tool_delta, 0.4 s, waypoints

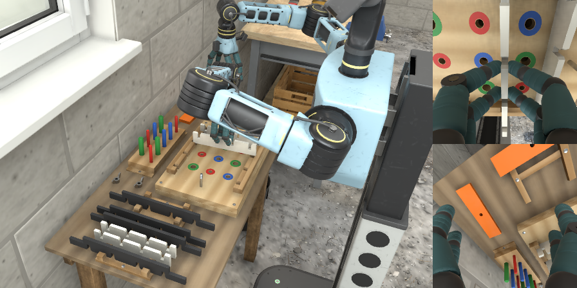R 59 696 1383, 0 100 0, 63 0 -78, 112, tips 19 -66 131, 19 66 131, -19 66 131, -19 -66 131. L 58 782 1097, 5 100 -2, 36 0 93, 2, tips 19 9 130, 19 -9 130, -19 -9 131, -19 9 130. Base. Camera 836, 3 59 81, 100 -4 0

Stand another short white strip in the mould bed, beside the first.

R500500500t500500500i500500500m500500500r500500500 L507500505500501501498t500487494i500521489m500522488r500480489 B500500500
